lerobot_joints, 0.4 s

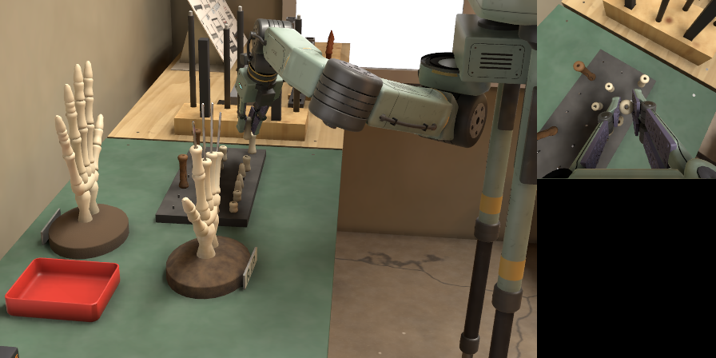R joints -61 108 76 128 75 62 -15, 644 -139 916, 26 -39 -88, -83 -55 0, 17. Torso joints 589. Base. Camera 386 1456 1491, 12 -91 -40, -99 -14 1
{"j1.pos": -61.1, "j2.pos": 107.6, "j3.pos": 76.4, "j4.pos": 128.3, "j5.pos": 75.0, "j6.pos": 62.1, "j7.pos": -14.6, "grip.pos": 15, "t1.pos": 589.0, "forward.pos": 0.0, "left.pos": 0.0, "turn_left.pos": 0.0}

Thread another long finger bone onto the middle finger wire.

{"j1.pos": -70.4, "j2.pos": 108.3, "j3.pos": 64.6, "j4.pos": 124.4, "j5.pos": 67.7, "j6.pos": 72.0, "j7.pos": -17.4, "grip.pos": 7, "t1.pos": 589.1, "forward.pos": 0.0, "left.pos": 0.0, "turn_left.pos": 0.0}
